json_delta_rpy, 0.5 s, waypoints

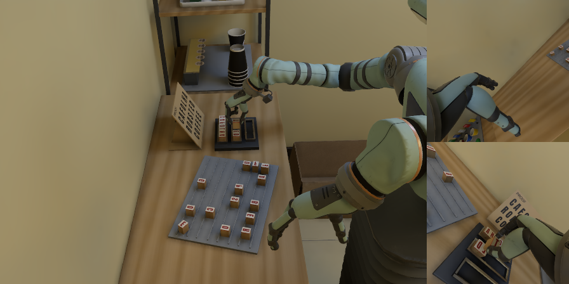R 495 -401 87, 0 1 -100, 100 -2 0, 8, tips 13 24 104, 13 52 105, 6 37 53. L 391 324 392, 0 0 -100, -100 0 0, 81, tips 13 10 103, 18 -89 104, 3 -89 105. Base. Camera 491 738 903, 6 -78 -62, -100 -3 -6

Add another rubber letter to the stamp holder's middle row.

{"right": {"position": {"x": -1.8, "y": -25.3, "z": -12.1}, "rotation": {"roll": -0.3, "pitch": 0.0, "yaw": 0.6}, "grip": 0.00, "thumb": {"thumb_x": 3.6, "thumb_y": 27.5, "thumb_z": -11.9}, "index": {"index_x": 5.1, "index_y": -26.0, "index_z": -12.4}, "middle": {"middle_x": 0.0, "middle_y": 0.0, "middle_z": -0.1}}, "left": {"position": {"x": 0.1, "y": 0.2, "z": 0.1}}, "base": {"forward": 0.0, "left": 0.1, "turn_left": 0.0}}
